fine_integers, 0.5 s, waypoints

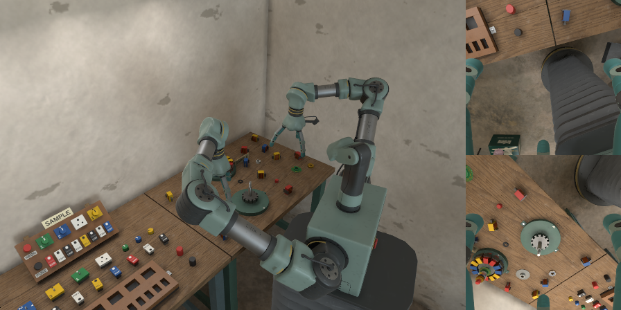R 346 -416 351, 6 0 -100, 4 100 0, 142, tips 0 -82 147, 71 41 147, -71 41 147. L 452 29 379, 0 0 -100, 0 -100 0, 142, tips 0 82 147, 71 -41 147, -71 -41 147. Base. Camera -61 844 1159, 40 -73 -55, -88 -47 -2
34623,-41572,35128,562,30791,-40,14210,0,-8182,14668,7069,4079,14675,-7070,4080,14674,45161,2877,37948,-31404,-5,31,14210,0,8202,14656,7110,-4105,14653,-7109,-4103,14653,0,0,0

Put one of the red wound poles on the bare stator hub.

30146,-50964,31365,397,30323,612,14210,0,-8180,14669,7068,4079,14675,-7068,4079,14675,45158,2897,37960,-31411,-8,10,14210,0,8202,14656,7110,-4105,14653,-7109,-4103,14653,0,2,0
